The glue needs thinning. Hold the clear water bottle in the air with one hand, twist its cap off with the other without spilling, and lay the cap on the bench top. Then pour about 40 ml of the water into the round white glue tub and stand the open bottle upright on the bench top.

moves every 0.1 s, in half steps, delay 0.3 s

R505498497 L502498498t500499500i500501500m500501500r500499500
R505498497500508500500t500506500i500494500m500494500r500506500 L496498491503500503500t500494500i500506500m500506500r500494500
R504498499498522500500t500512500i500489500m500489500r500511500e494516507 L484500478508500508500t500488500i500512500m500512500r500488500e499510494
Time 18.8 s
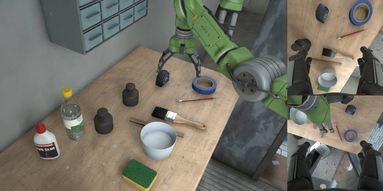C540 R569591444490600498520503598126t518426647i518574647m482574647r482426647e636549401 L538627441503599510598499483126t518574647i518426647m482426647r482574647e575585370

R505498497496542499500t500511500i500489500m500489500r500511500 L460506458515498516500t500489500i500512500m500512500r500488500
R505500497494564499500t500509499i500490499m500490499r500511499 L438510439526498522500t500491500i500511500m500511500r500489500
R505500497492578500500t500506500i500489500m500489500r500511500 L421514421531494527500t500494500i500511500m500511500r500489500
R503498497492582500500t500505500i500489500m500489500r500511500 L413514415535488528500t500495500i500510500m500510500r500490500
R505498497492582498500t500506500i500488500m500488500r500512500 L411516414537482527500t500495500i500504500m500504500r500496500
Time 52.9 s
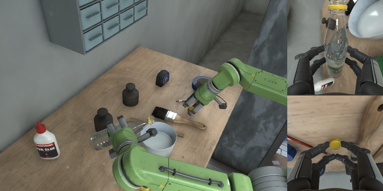C540 R554669434460588526445500416025t518480647i518521646m482506642r482494642e648612383 L488646376482552583545580460051t519535647i518468646m482469646r482534646e576623315

Rt500508497i500488496m500496498r500503498 L502496498500500502500
R504502499t500499500i500499500m500499500r500501500 L502498498499500506500t500485496i501517496m501518495r501482496
Ri500501500m500501500r500499500 L502500498500500510500
R504500499t500499500i500502500m500502500r500499500 L502504498499500512500
Rt500498500i500502500m500502500r500498500 L502508498499500514500
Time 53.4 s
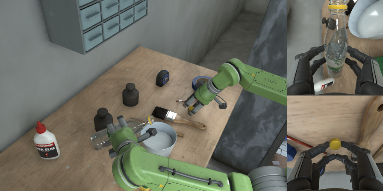C540 R554669434460588526445500416025t518480647i518521646m482506642r482494642e648612383 L488646377481552583544580460051t519535647i518468646m482469646r482534646e576623315

R504496499t500497500i500503500m500503500r500497500 L502508498496498516500
R504488499t500492500i500509500m500514502r500485502 L502506498496498518500
R504476499t501491500i500510500m500516503r500484503 L502502498498500516500t500483496i500522494m500521494r500477494
R504452499t501496500i500505500m500515503r500485503 L502502498499500512500
R505432497502500502500t500501500i500499500m500509502r500491502 L502498498500500510500
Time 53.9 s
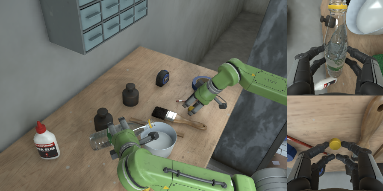C540 R554669434460588526445500416030t518477647i518523646m482508642r482492642e648612383 L487648377477551583537583459051t519535646i518468646m482469646r482534646e579624315

R510414494501500504500 L504496499498500508500
R518404492501498506500t500502500i500497500m500503501r500497501 L504496499498500508500
R532406485500498508500 L504496499498500508500
R544416479502498511500 L504496499500500508500
R541438481502498509500 L504494499501500506500
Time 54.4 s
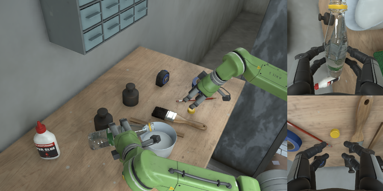C540 R555656433459587526445499416042t518471647i518530646m482526646r482474646e649612382 L487649377471550582527586457051t519535646i518468646m482469646r482534646e582625315

R530458486501498506500 L504496499499500506500
R514480491 L502496498499500506500
L502496498499500506500
R502500498
L502496498501500504500
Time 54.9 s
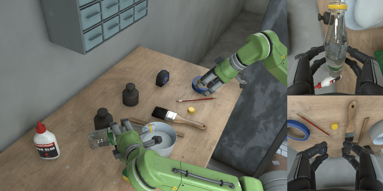C540 R562638430452584526447496415040t518472647i518528646m482528647r482472647e656616380 L487649377468549581523587457051t519535646i518468646m482469646r482534646e583626315

hold
hold
hold
hold
hold
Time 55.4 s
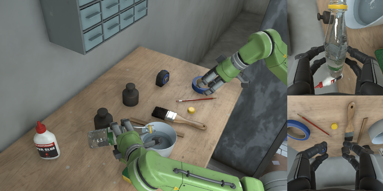C540 R563637429452584526447496415040t518472647i518528646m482528647r482472647e656616380 L487650377466548581520588456051t519535646i518468646m482469646r482534646e584626315

hold
hold
R502498500
hold
R502498498
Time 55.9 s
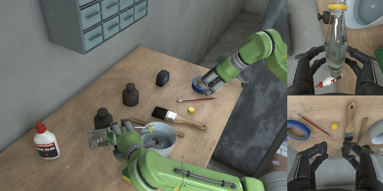C540 R563637429452584526447496415040t518472647i518528646m482528647r482472647e656616380 L487649377466548581520588456051t519535646i518468646m482469646r482534646e584626315

hold
hold
hold
L504494499500500502500
L504492499
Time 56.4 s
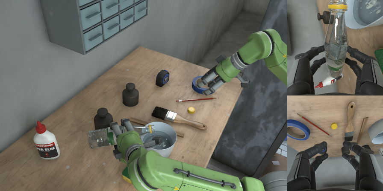C540 R563637429452584526447496415040t518472647i518528646m482528647r482472647e656616380 L487649377466548581520588456051t519535646i518468646m482469646r482534646e584626315

L502494498500500502500
L502496498500500502500
hold
hold
hold
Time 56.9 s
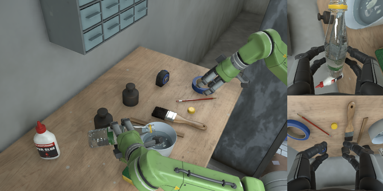C540 R563637429452584526447496415040t518472647i518528646m482528647r482472647e656616380 L487649377466548581519588456051t519535646i518468646m482469646r482534646e584626315

hold
hold
hold
hold
hold
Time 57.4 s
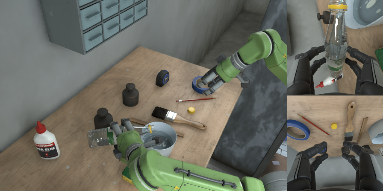C540 R563637429452584526447496415040t518472647i518528646m482528647r482472647e656616380 L487649377466548581519588456051t519535646i518468646m482469646r482534646e584626315

hold
L504494499500500502500
L504492499499500504500
hold
hold
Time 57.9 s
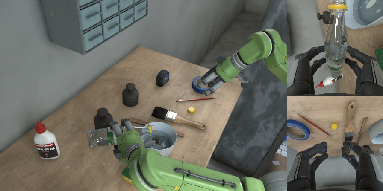C540 R563637429452584526447496415040t518472647i518528646m482528647r482472647e656616380 L487649377466548581519588456051t519535646i518468646m482469646r482534646e584626315

hold
hold
hold
hold
hold
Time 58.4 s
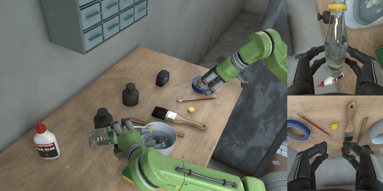C540 R563637429452584526447496415040t518472647i518528646m482528647r482472647e656616380 L487649377465548581518588455051t519535646i518468646m482469646r482534646e585627315

hold
hold
hold
hold
hold
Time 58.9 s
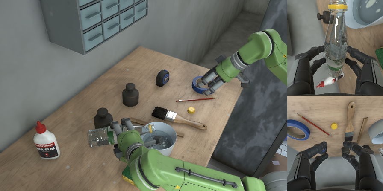C540 R563637429452584526447496415040t518472647i518528646m482528647r482472647e656616380 L487649377465548581518588455051t519535646i518468646m482469646r482534646e585627315

hold
hold
hold
hold
L504494499501500496500
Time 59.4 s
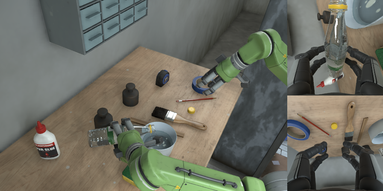C540 R563637429452584526447496415040t518472647i518528646m482528647r482472647e656616380 L487649377465548581518588455051t519535646i518468646m482469646r482534646e585627315

L504492499502500490500
L504488499504500480500
L504486499507500471500
L504484499507500467500
L502484498508498465500
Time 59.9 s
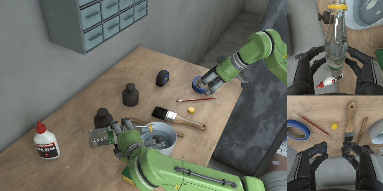C540 R563637429452584526447496415040t518472647i518528646m482528647r482472647e656616380 L487648377467549581521587456051t519535646i518468646m482469646r482534646e584626315

L500484498511494468500
L497484497513488470500
L495486495516484473500
L493486494518480475500
L493486496518478475500
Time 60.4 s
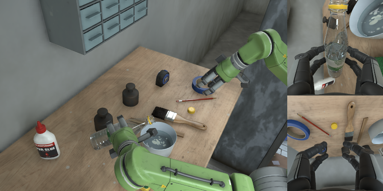C540 R563637429452584526447496415040t518472647i518528646m482528647r482472647e656616380 L487646377480550584546580463051t519535646i518468646m482469646r482534646e577623315

L491486496518478475500
L491488496520478476500
L491488496520478476500
L491486496518480475500
L491488496518480475500
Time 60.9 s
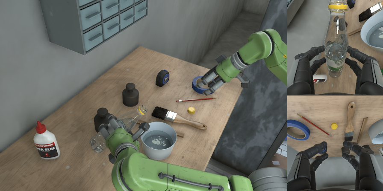C540 R563637429452584526447496415040t518472647i518528646m482528647r482472647e656616380 L484643376476543587570570485051t519535646i518468646m482469646r482534646e576622314

L493490496518478475500
L493494496518478475500
L493494496518478475500
L491496496520478476500
L491496496520478476500
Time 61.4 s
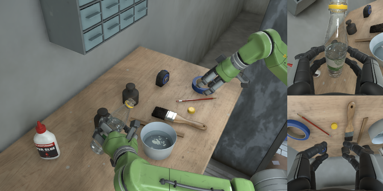C540 R563637429452584526447496415040t518472647i518528646m482528647r482472647e656616380 L481641375468534588585552510051t519535646i518468646m482469646r482534646e578623313

L493498496518478475500
L492498498518478475500
L492498498518478475500
L493502496518480475500
L495506497517482479500
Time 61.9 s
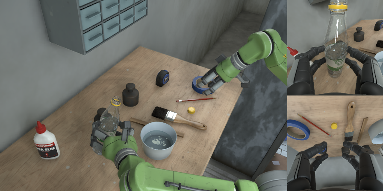C540 R563637429452584526447496415040t518472647i518528646m482528647r482472647e656616380 L477640375458528586590528534050t519535646i518468646m482469646r482533646e581624313

L497516497512486484500
L498528498508490490500
L500532498
L502530498502498498500
L502518498
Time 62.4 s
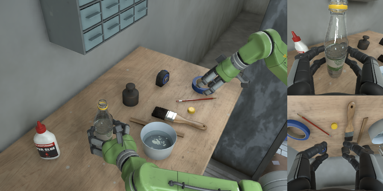C540 R563637429452584526447496415040t518472647i518528646m482528647r482472647e656616380 L475643374450525583586503551050t519535646i518468646m482469646r482533646e583625314

L504510499
L504500499
hold
hold
hold
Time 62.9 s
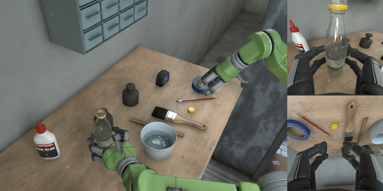C540 R563637429452584526447496415040t518472647i518528646m482528647r482472647e656616380 L474650374448525582585500553050t519535646i518468646m482469646r482533646e583626314

L502500498t500487497i500517496m500516496r500482496
Lt500495499i500506499m500506499r500494499
Lt500501500i500499500m500499500r500501500
Lt500501500i500499500m500499500r500501500
Lt500502500i500499500m500499500r500501500
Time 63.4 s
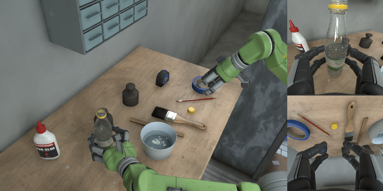C540 R563637429452584526447496415040t518472647i518528646m482528647r482472647e656616380 L474650374448525582585500553051t519535646i518468646m482469646r482533646e583626314

Lt500502500i500499500m500499500r500502500
Lt500505500i500494500m500494500r500505500
Lt500506500i500492500m500491500r500507500
Lt500504500m500493500r500505500
Lt500501500i500497500r500502500
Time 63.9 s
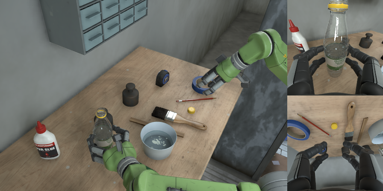C540 R563637429452584526447496415040t518472647i518528646m482528647r482472647e656616380 L474650374448525582585500553058t519539647i518465646m482465646r482537646e583626314

Lt500501500i500497500m500497500r500503500
L508494494t500507500i500492500m500492500r500508500
L512492484
L521488470m500494500r500506500
L528482459
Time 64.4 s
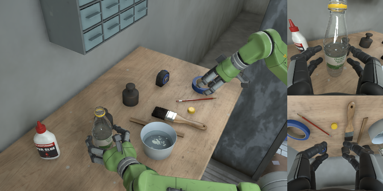C540 R563637429452584526447496415040t518472647i518528646m482528647r482472647e656616380 L474650374448525582585500553070t519543647i518457646m482458646r482542646e583626314

L537474447
L540466439
L543460436
L540458439
L531464452
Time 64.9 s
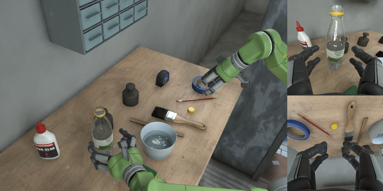C540 R563637429452584526447496415040t518472647i518528646m482528647r482472647e656616380 L480647366448525582584500554084t519550647i518450646m482450646r482550646e590627312

L522476468
L512486484
hold
hold
L502498500
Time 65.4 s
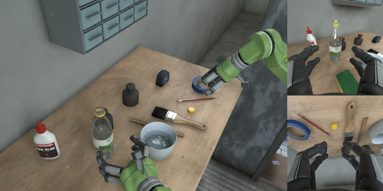C540 R563637429452584526447496415040t518472647i518528646m482528647r482472647e655616380 L488639353448525582584500554084t519550647i518450646m482450646r482550646e597627309

hold
hold
hold
hold
hold
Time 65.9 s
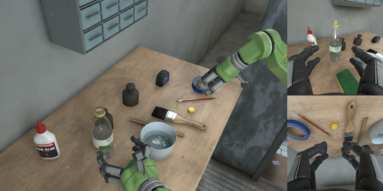C540 R563637429452584526447496415040t518472647i518528646m482528647r482472647e655616380 L488638352448525582585500553084t519550647i518450646m482450646r482550646e597627309

hold
hold
hold
hold
hold
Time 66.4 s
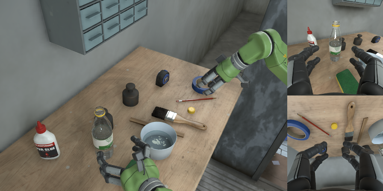C540 R563637429452584526447496415040t518472647i518528646m482528647r482472647e655616380 L488638352448525582585500553084t519550647i518450646m482450646r482550646e597627309

hold
hold
hold
hold
hold
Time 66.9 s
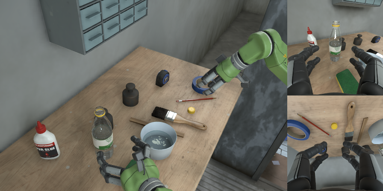C540 R563637429452584526447496415040t518472647i518528646m482528647r482472647e655616380 L488638352448525582585500553084t519550647i518450646m482450646r482550646e597627309

done
